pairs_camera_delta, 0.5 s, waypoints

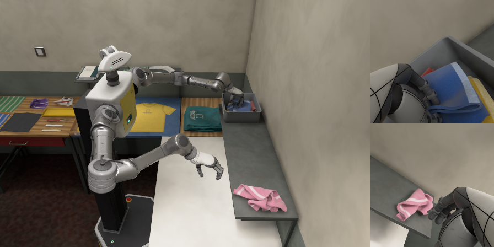R 115 235 1326, 17 80 57, 97 -5 -23, 59, tips 12 13 134, 24 88 136, 6 89 135, -11 89 131. L 356 -124 1976, 2 80 60, -100 1 2, 12, tips 16 -36 134, 25 -65 136, 6 -65 135, -11 -60 132. Base. Camera 1485, 0 -80 -61

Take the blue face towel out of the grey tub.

R: position x=+0 y=+0 z=+0 rotation rx=+0.0 ry=+0.1 rz=-0.1 grip=+1 thumb thumb_x=-1 thumb_y=+0 thumb_z=+0 index index_x=+0 index_y=+0 index_z=+0 middle middle_x=+0 middle_y=+0 middle_z=+0 ring ring_x=+0 ring_y=+0 ring_z=+0 | L: position x=+1 y=-1 z=-1 rotation rx=+0.2 ry=-0.5 rz=+0.5 grip=-12 thumb thumb_x=+1 thumb_y=-12 thumb_z=-3 index index_x=-1 index_y=+7 index_z=-2 middle middle_x=+0 middle_y=+4 middle_z=-1 ring ring_x=+0 ring_y=+0 ring_z=-1 | base forward=+0 left=+0 turn_left=+0.0
